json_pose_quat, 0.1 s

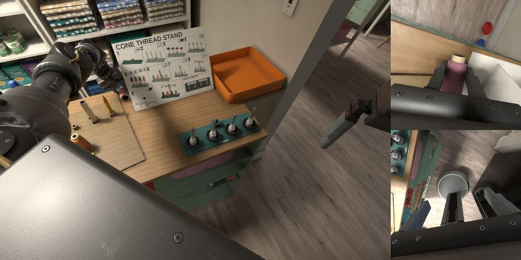R 362 -136 1269, 0 0 -100, 0 -100 0, 110. L 551 712 885, 28 -10 -95, 81 -51 29, 40. Base. Head 29 54. Camera 114 36 1524, 51 29 -81, 49 -87 0
{"right": {"position": [0.362, -0.136, 1.269], "rotation": [0.001, -1.000, 0.000, 0.000], "gripper": 0.110}, "left": {"position": [0.551, 0.712, 0.885], "rotation": [0.115, 0.863, 0.483, 0.098], "gripper": 0.040}, "base": [0.000, 0.000, 0.000], "head": [0.511, 0.946]}

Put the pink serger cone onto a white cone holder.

{"right": {"rotation": [0.001, -1.000, 0.000, -0.001]}, "left": {"position": [0.548, 0.713, 0.892], "rotation": [0.128, 0.860, 0.482, 0.106], "gripper": 0.030}}
